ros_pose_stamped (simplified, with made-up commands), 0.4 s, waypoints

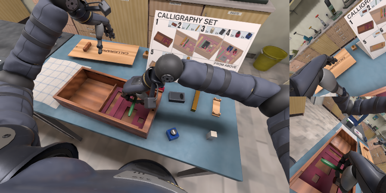R 359 133 89, 0 -1 -100, 4 100 -1, 2, tips 17 34 106, 19 57 107, 6 45 64, -10 42 58, -21 41 52. L 545 318 200, 0 0 -100, -100 0 0, 96, tips 15 12 123, 21 -106 124, 4 -106 125, -13 -107 122, -28 -104 102. Base. Head 16 56. Camera 119 21 511, 54 16 -82, 28 -96 0
right_pose: {position: {x: 0.3589, y: 0.1328, z: 0.0894}, orientation: {x: 0.019, y: 1.000, z: -0.005, w: 0.000}}
right_gripper: {position: 0.0019}
right_thumb: {thumb_x: 0.0172, thumb_y: 0.0339, thumb_z: 0.1062}
right_index: {index_x: 0.0187, index_y: 0.0571, index_z: 0.1069}
right_middle: {middle_x: 0.0064, middle_y: 0.0445, middle_z: 0.0642}
right_ring: {ring_x: -0.0101, ring_y: 0.0422, ring_z: 0.0576}
right_little: {little_x: -0.0213, little_y: 0.0411, little_z: 0.0524}
left_pose: {position: {x: 0.5450, y: 0.3180, z: 0.1998}, orientation: {x: -0.707, y: 0.707, z: 0.000, w: 0.000}}
left_gripper: {position: 0.0960}
left_thumb: {thumb_x: 0.0151, thumb_y: 0.0120, thumb_z: 0.1231}
left_index: {index_x: 0.0211, index_y: -0.1057, index_z: 0.1242}
left_middle: {middle_x: 0.0040, middle_y: -0.1062, middle_z: 0.1253}
left_ring: {ring_x: -0.0125, ring_y: -0.1069, ring_z: 0.1215}
left_little: {little_x: -0.0281, little_y: -0.1044, little_z: 0.1022}
base: {forward: 0.0000, left: 0.0000, turn_left: 0.000}
head: {pan: 0.287, tilt: 0.969}

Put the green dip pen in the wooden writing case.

right_pose: {position: {x: 0.3654, y: 0.2008, z: 0.0655}, orientation: {x: -0.008, y: 1.000, z: -0.002, w: 0.000}}
right_gripper: {position: 0.0008}
right_thumb: {thumb_x: 0.0172, thumb_y: 0.0360, thumb_z: 0.1050}
right_index: {index_x: 0.0194, index_y: 0.0534, index_z: 0.1049}
right_middle: {middle_x: 0.0064, middle_y: 0.0446, middle_z: 0.0642}
right_ring: {ring_x: -0.0106, ring_y: 0.0418, ring_z: 0.0572}
right_little: {little_x: -0.0208, little_y: 0.0410, little_z: 0.0524}
left_pose: {position: {x: 0.5448, y: 0.3178, z: 0.2000}, orientation: {x: -0.707, y: 0.707, z: 0.000, w: 0.000}}
